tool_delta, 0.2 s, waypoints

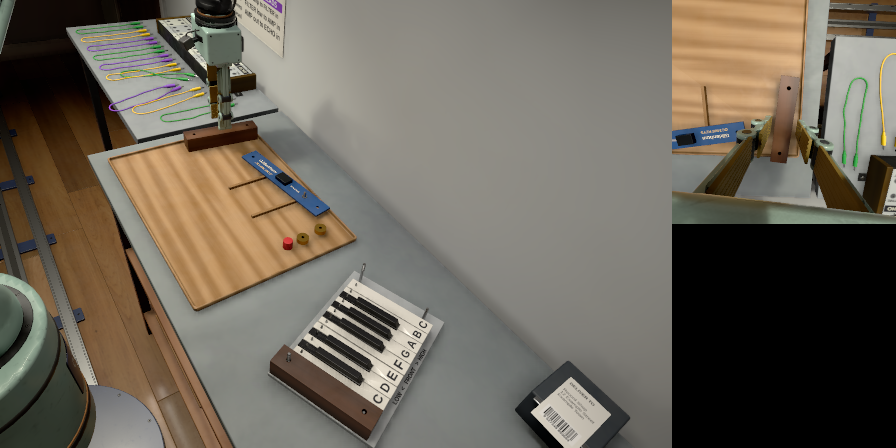R -221 643 1052, 0 100 0, -49 0 87, 49. Base. Camera 732, 9 69 72, 99 -13 0

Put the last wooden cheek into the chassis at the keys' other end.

R500501503500500500500 B500500500
